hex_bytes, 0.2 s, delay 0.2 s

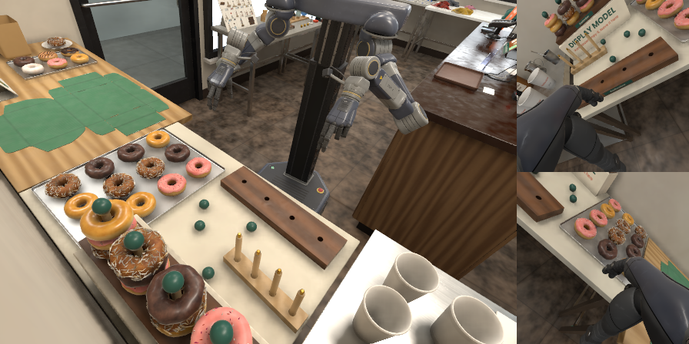R -95 553 987, 0 100 0, -53 0 -85, 96, tips 15 -12 123, 23 106 124, 6 106 125, -10 40 66, -21 39 59. L 280 512 730, 0 100 0, 53 0 85, 96, tips 15 12 123, 23 -106 124, 6 -106 125, -10 -40 66, -21 -39 60. Base. Camera 689, 6 68 73, 100 -9 0

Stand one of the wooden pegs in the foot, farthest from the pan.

8048038008008008000008008008008008008008008008008008008008008008007FC7FD802800800800000800800800800800800800800800800800800800800800A928EE7B6
